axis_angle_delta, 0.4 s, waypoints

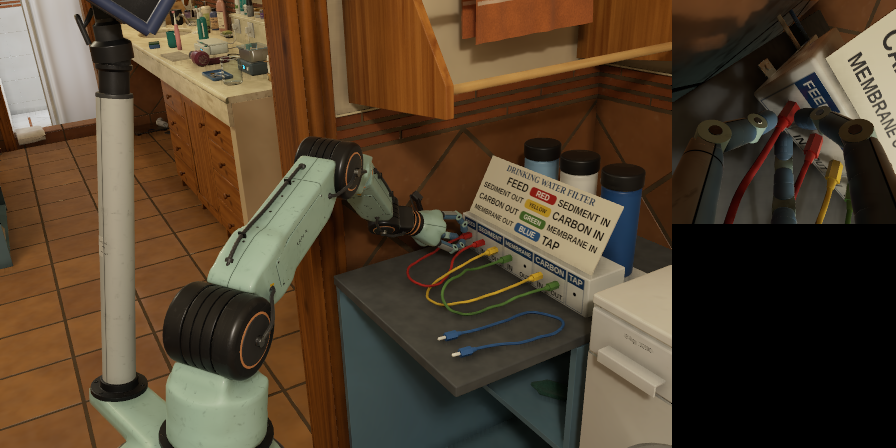R 766 197 769, 86 -18 -48, -2 -95 31, 18, tips 0 -16 147, 17 10 147, -13 7 147. Base. Camera -432 -716 1487, 60 69 -41, 73 -68 -7

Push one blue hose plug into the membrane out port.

position: -13.1 -2.3 1.4; rotation: -0.38 0.70 0.61 21.8; gripper: 1.7; thumb: 0.0 0.0 0.0; index: 0.0 0.0 0.0; middle: 0.0 0.0 0.0
